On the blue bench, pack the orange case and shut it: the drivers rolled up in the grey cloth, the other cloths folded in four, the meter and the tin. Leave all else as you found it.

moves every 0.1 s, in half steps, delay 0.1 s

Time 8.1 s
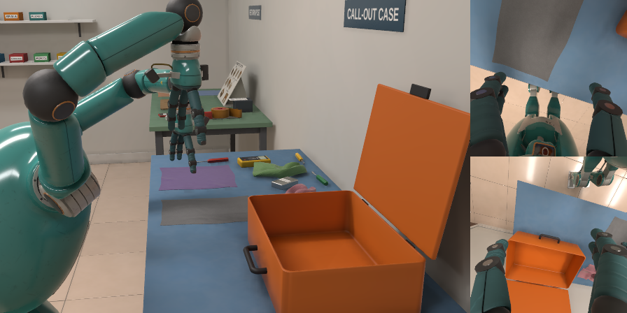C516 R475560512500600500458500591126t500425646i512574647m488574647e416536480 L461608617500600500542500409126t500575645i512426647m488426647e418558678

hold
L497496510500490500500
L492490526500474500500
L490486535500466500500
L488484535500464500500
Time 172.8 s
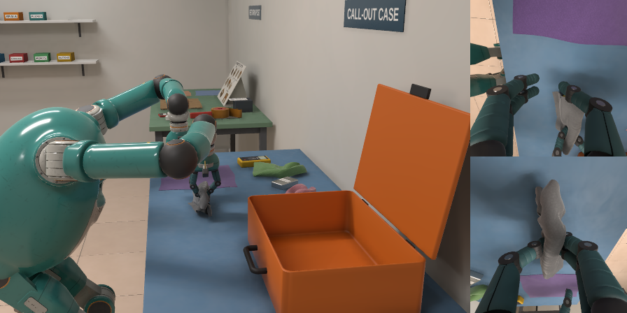C516 R474639636497597524401500487000t500492645i512507646m488510648e464585548 L453633672500600500599500514030t500524645i512477647m488477647e432570744

R488504497498500500500
R486504499
R486504499498500500500
R486504499498500500500
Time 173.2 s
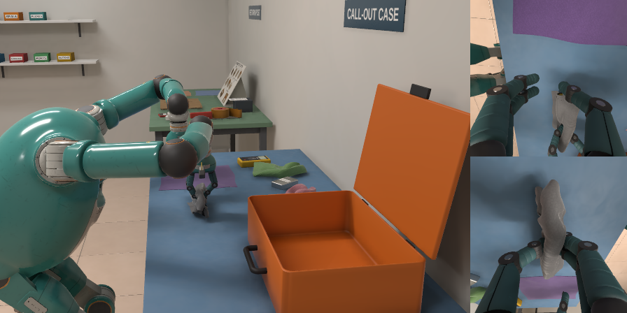C516 R472640636497597523401500487000t500492645i512507646m488510648e464585548 L453633672500600500599500514030t500524645i512477647m488477647e432570744

R486504499498500500500
R486504497496500500500
R488504497
R488504499498500500500
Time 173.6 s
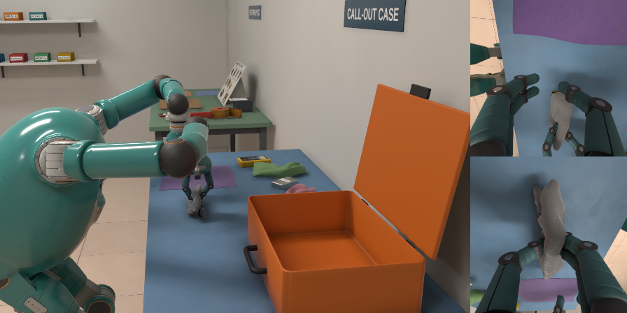C516 R469641636497598521401500487000t500492645i512507646m488510648e464585548 L453633672500600500599500514030t500524645i512477647m488477647e432570744

R486504499498500500500
R486504499496498500500
R486504499496500500500
R486504499496500500500
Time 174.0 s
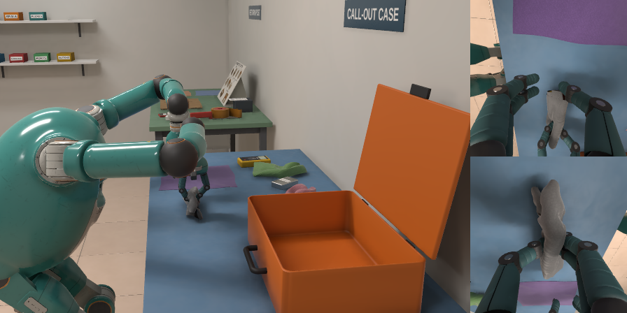C516 R466642635497598518401500487000t500492645i512507646m488510648e465585549 L453633672500600500599500514030t500524645i512477647m488477647e432570744

R486504497496500500500
R488504497496500500500
R488502499496500500500i500492497
R492502500496500500500
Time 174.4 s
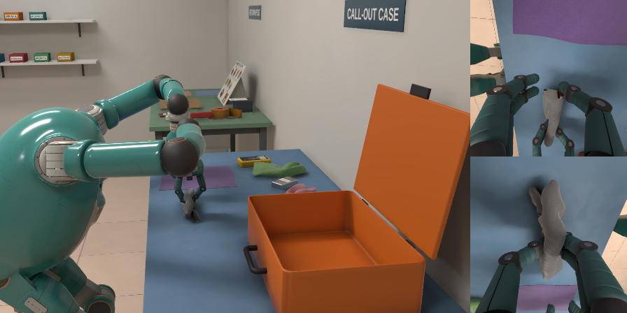C516 R463643635498599515401500487000t500493645i512507646m488510648e465585551 L453633672500600500599500514030t500524645i512477647m488477647e432570744

hold
hold
hold
hold
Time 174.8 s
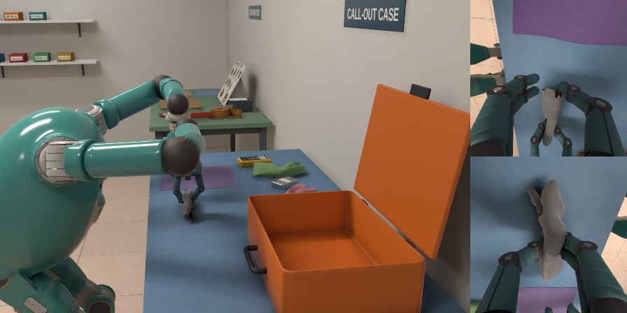C516 R462644635498599514401500487000t500493645i512507646m488510647e465584552 L453633672500600500599500514030t500524645i512477647m488477647e432570744

R498502500
R498506500
R498506500
R498506502
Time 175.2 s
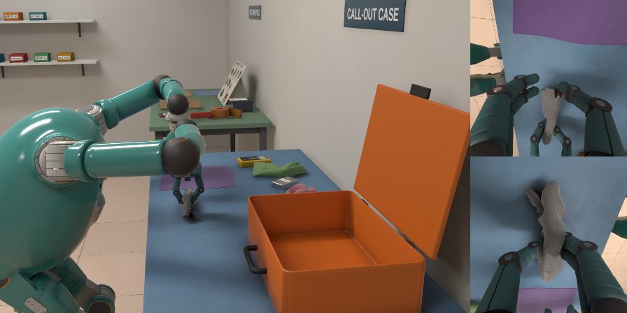C516 R462644635498599514401500487000t500493645i512507646m488510647e466585551 L453633672500600500599500514030t500524645i512477647m488477647e432570744

R498506502
R498506500
R498506498t500509496
R498506500t500508496i500494497m500491496
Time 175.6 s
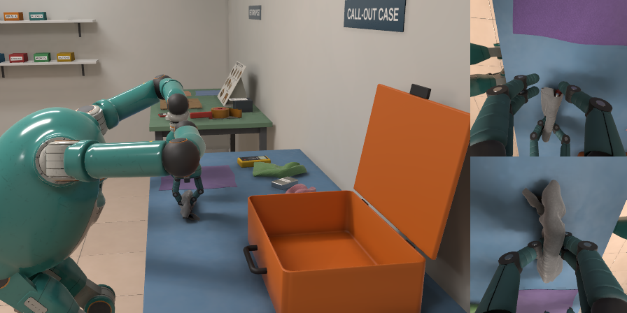C516 R461646635498599514401500487000t500493645i512507646m488510647e466586552 L453633672500600500599500514030t500524645i512477647m488477647e432570744

R498506500t500504498i500496498m500494497
R498506500t500505498m500493497
R498506500t500506498i500494498
Rt500506498i500495499
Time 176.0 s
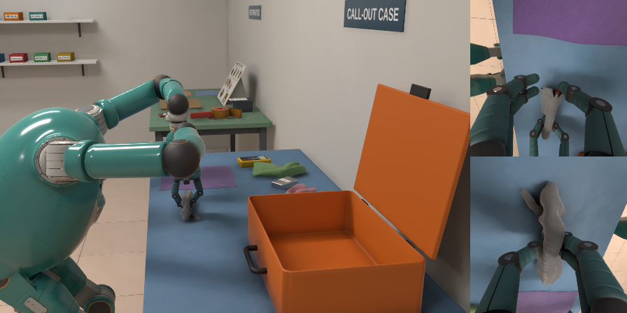C516 R461647635498599514401500487000t500492645i512508646m488509647e466586552 L453633672500600500599500514030t500524645i512477647m488477647e432570744

R500498500t500504499i500496499m500495499
Rm500495498
hold
Rt500505498
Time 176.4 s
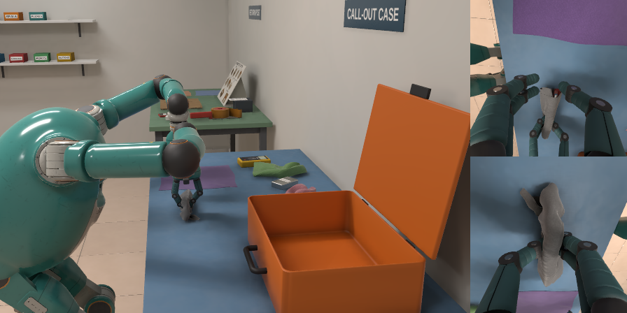C516 R460647635498599514401500487000t500492645i512508647m488509647e466586552 L453633672500600500599500514030t500524645i512477647m488477647e432570744

hold
hold
hold
hold
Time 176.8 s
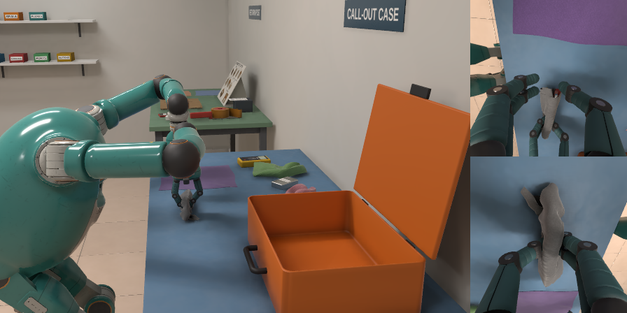C516 R461647635498599514401500487000t500492645i512508647m488509647e466586552 L453633672500600500599500514030t500524645i512477647m488477647e432570744

hold
hold
hold
hold
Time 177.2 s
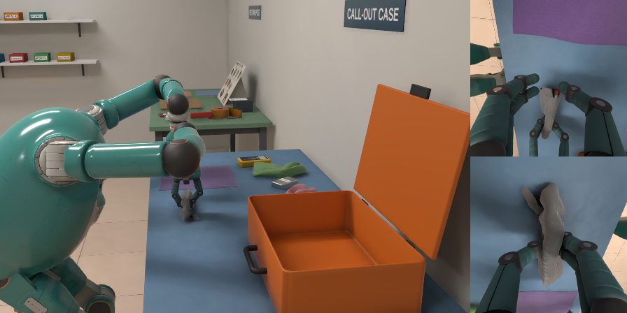C516 R461647635498599514401500487000t500492645i512508647m488509647e466586552 L453633672500600500599500514030t500524645i512477647m488477647e432570744

hold
hold
hold
hold
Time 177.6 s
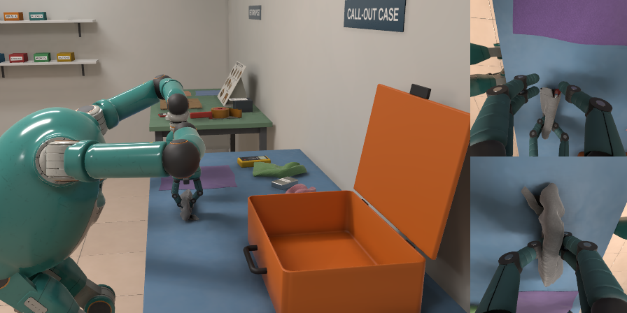C516 R461647635498599514401500487000t500492645i512508647m488509647e466586552 L453633672500600500599500514030t500524645i512477647m488477647e432570744

Rt500504498m500495498
Rt500495500i500506500m500504500
Rt500479501i500521501m500519501
Rt500470501i500529500m500526500
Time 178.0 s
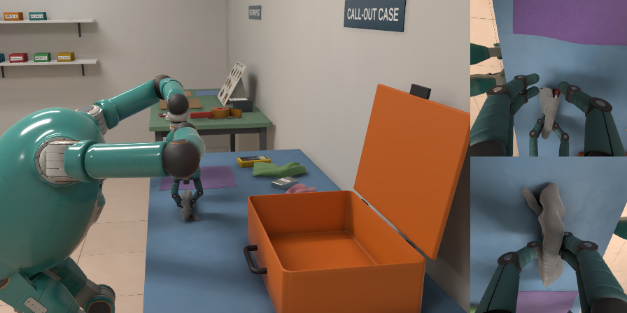C516 R461647635498599514401500487003t500490645i512510647m488510647e466586552 L453633672500600500599500514030t500524645i512477647m488477647e432570744

Rt500475500i500525500m500525500
Rm500515499
hold
hold
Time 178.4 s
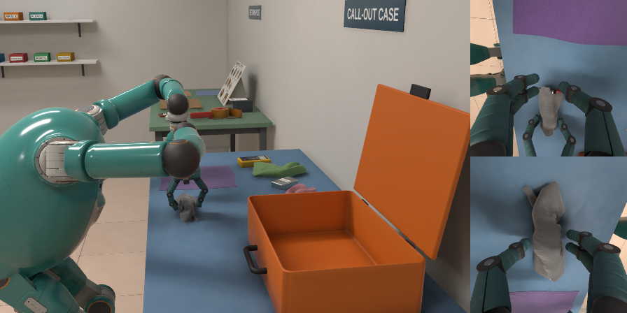C516 R461647635498599514401500487057t500462646i512537647m488536647e466586552 L453633672500600500599500514030t500524645i512477647m488477647e432570744

Rt500499500
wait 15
R500492498
R500482496496500498500
R500476496
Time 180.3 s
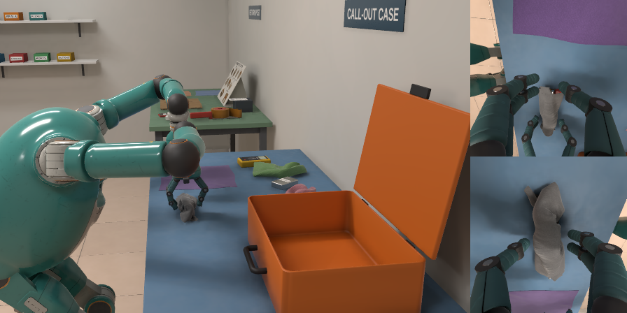C516 R461645634498599513401500487060t500461646i512538647m488538647e466586552 L453633672500600500599500514030t500524645i512477647m488477647e432570744

R500476496496500500500
R502478496494500500500
R500478496
R500478496496500500500
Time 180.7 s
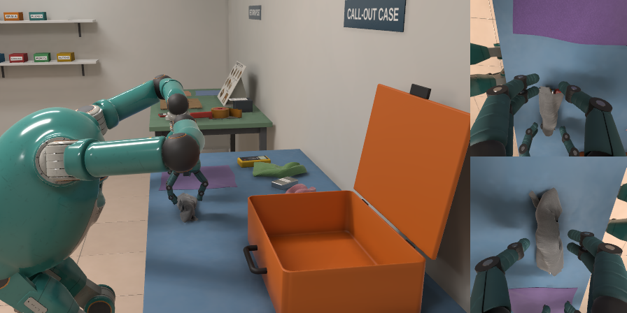C516 R461640634499600510401500487060t500461646i512538647m488538647e466583553 L453633672500600500599500514030t500524645i512477647m488477647e432570744

R500480492494500500500
R503484484
R508490470496500500500
R508494464496500500500
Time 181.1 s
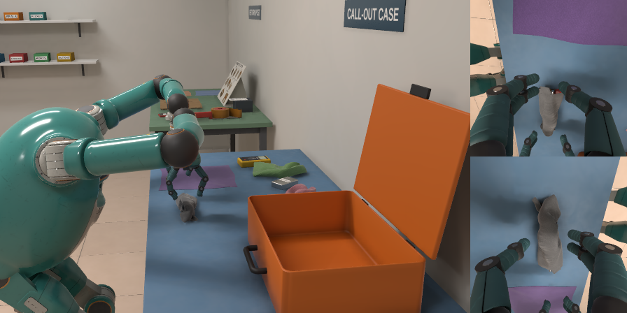C516 R461636631500600507401500487060t500461646i512538647m488538647e465580552 L453633672500600500599500514030t500524645i512477647m488477647e432570744

R508494464496500500500
R508492464496500500500
R508492464496500500500
R508492464496500500500
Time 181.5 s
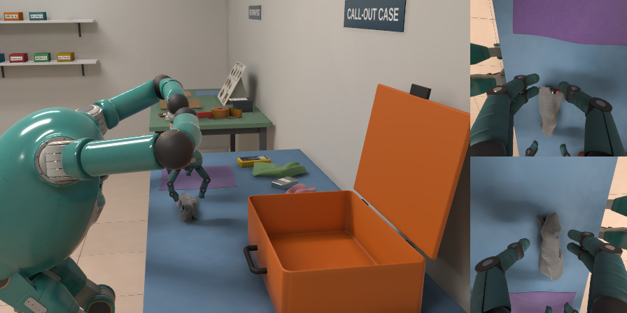C516 R463635622500600504401500487060t500461646i512538647m488538647e463579546 L453633672500600500599500514030t500524645i512477647m488477647e432570744

R508492464496500500500
R508492464496500500500
R508492466
R503496478498500500500
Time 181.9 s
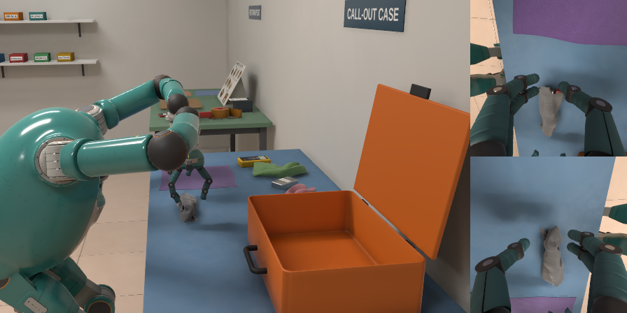C516 R465633615500600501401500487060t500461646i512538647m488538647e459578540 L453633672500600500599500514030t500524645i512477647m488477647e432570744

hold
hold
hold
L502502492t500508500i500491500m500491500
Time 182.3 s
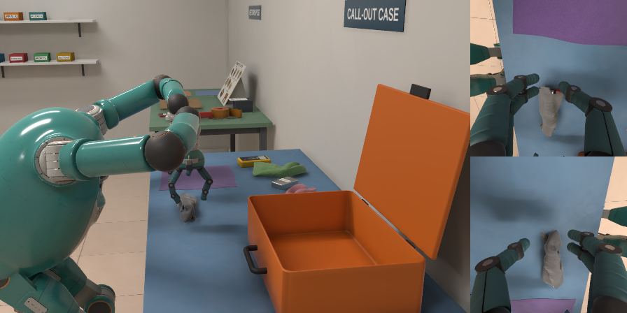C516 R465633613500600500401500487060t500461646i512538647m488538647e458578538 L453633672500600500599500514030t500524645i512477647m488477647e432570744

L503502486t500516500i500483500m500483500
R502500500 L505502484t500524500i500476500m500476500
L505502482t500519500i500481500m500481500
L505504482
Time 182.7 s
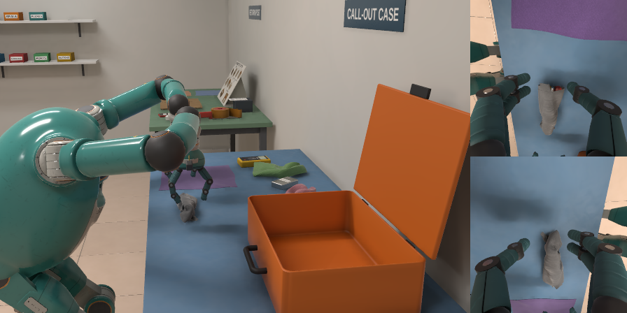C516 R466633613500600500401500487060t500461646i512538647m488538647e458578538 L453633669500600500599500514066t500542646i512459647m488459647e434570742

L505504484m500495499
L505502484
L505502482
L503504482
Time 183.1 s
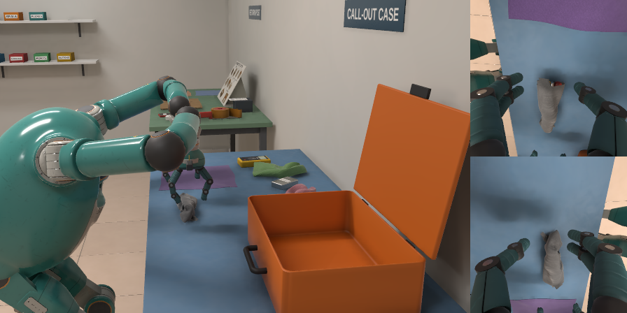C516 R466633613500600500401500487060t500461646i512538647m488538647e458578538 L455634665500600500599500514081t500550645i512452647m488452647e436570738

L503504484
L505502484
L505502482
L505502484
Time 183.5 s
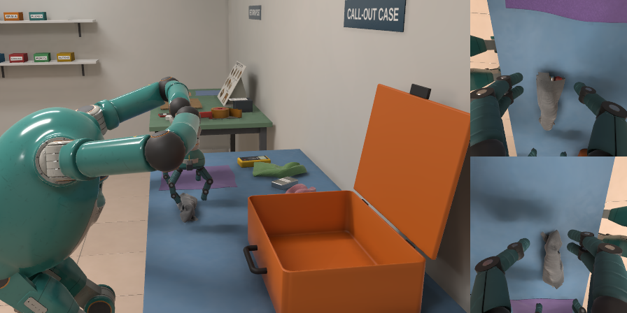C516 R466633613500600500401500487060t500461646i512538647m488538647e458578538 L455634661500600500599500514081t500550645i512452647m488451646e439571735

L505504484
L505504484
L503504482
L503506484
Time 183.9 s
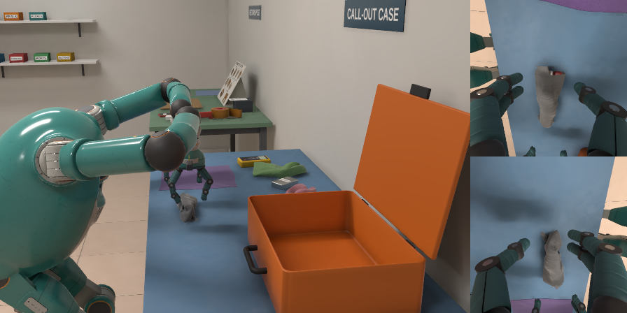C516 R466633613500600500401500487060t500461646i512538647m488538647e458578538 L457635658500600500599500514081t500550645i512452647m488451646e441571731

L505508486
L503508486
L503510484
L503510484500500502500
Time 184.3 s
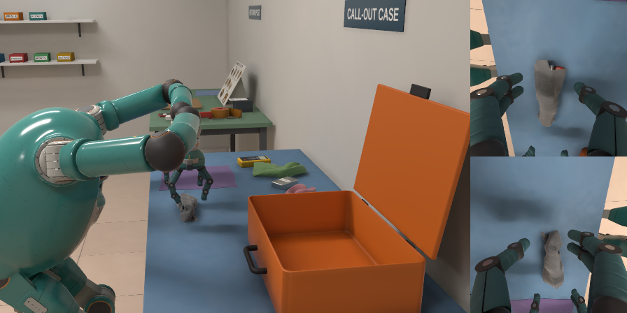C516 R466633613500600500401500487060t500461646i512538647m488538647e458578538 L457637654501600500599499514081t500550645i512452647m488451646e443572728

L503510484
L503510486
L503510486
L503510486
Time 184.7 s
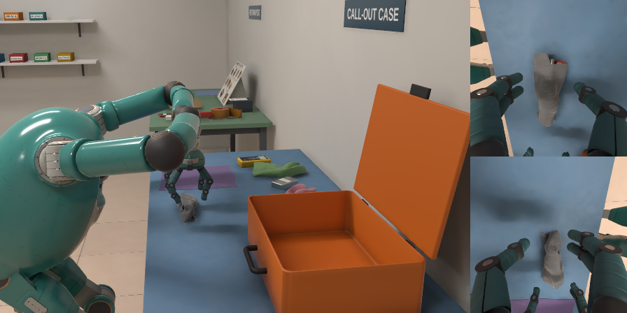C516 R466633613500600500401500487060t500461646i512538647m488538647e458578538 L458639651500600500599500514081t500550645i512452647m488451646e445573725

L503508484
L503508484
L503508486
L502506492
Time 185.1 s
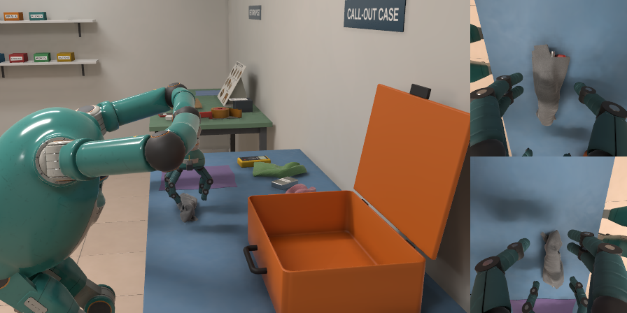C516 R466633613500600500401500487060t500461646i512538647m488538647e458578538 L459641648500600500599500514081t500550645i512452647m488451646e447575722

hold
hold
hold
L500508500
L500518500e500500500
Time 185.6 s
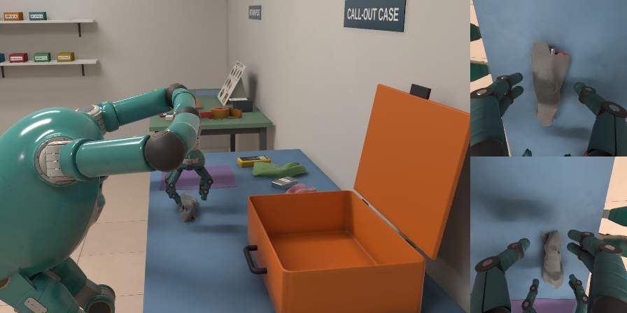C516 R466633613500600500401500487060t500461646i512538647m488538647e458578538 L459642647500600500599500513081t500550645i512452647m488451646e447575721

Re498492500 L500522498e502504498
L500520498500502498500
L500520498
L498520500
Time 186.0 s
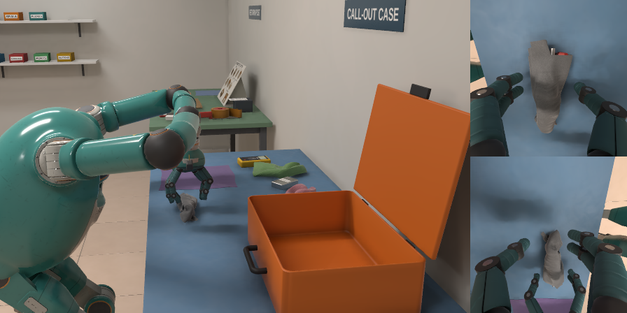C516 R466633613500600500401500487060t500461646i512538647m488538647e458576538 L459646647500600500599500513081t500550645i512452647m488451646e448576720

L500512500
hold
hold
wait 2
L500504500
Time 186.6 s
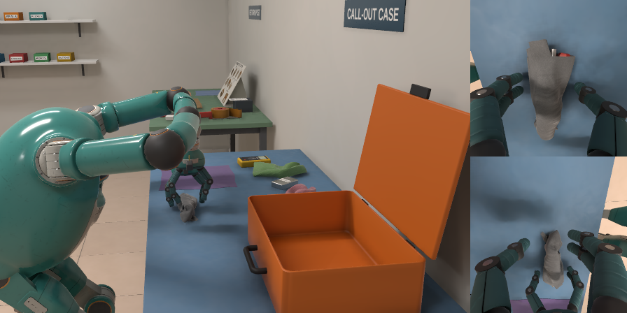C516 R466633613500600500401500487060t500461646i512538647m488538647e458577538 L459648647500600500599500513081t500550645i512452647m488451646e448578720

L500506500
L500506500
L500506498
L500506498
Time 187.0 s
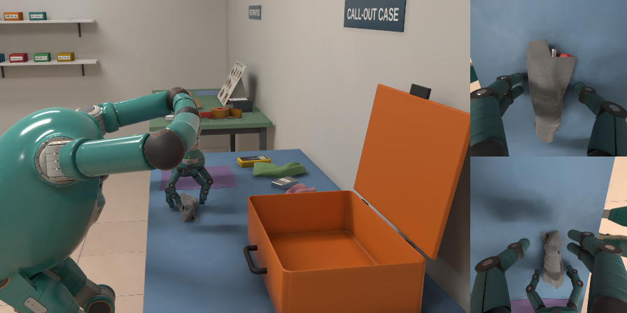C516 R466633613500600500401500487060t500461646i512538647m488538647e458577538 L459650647500600500599500513081t500550645i512452647m488451646e448578720

L500506500500498500500
L500506500
L500506500
L500500500i500499500
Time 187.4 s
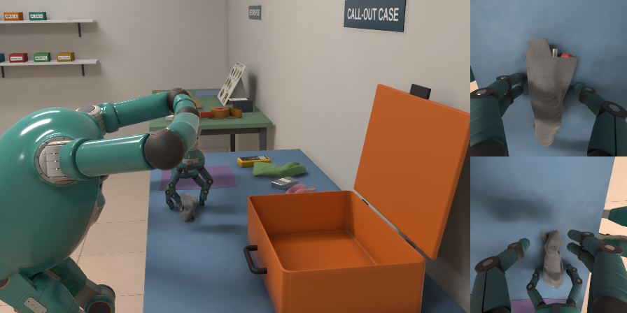C516 R466633613500600500401500487060t500461646i512538647m488538647e458577538 L459651647500600500599500514081t500550645i512452647m488451646e448579720

hold
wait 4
Lt500495500i500505500m500505500
Lt500488500i500512500m500512500
Lm500512500
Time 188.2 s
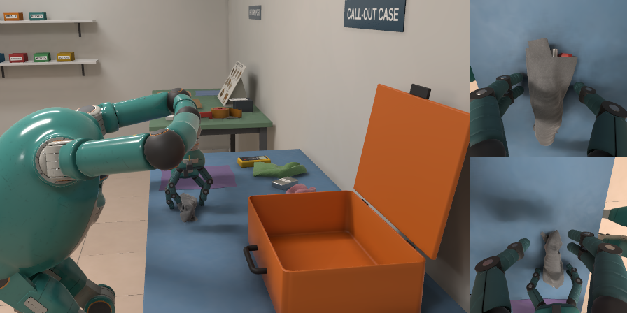C516 R466633613500600500401500487060t500461646i512538647m488538647e458577538 L459651647500600500599500513077t500548646i512453647m488453646e448579720

Lt500492500i500512500m500512500
Lt500490500i500512500m500512500
Lt500489500i500512500m500512500
Lt500488500i500512500m500512500
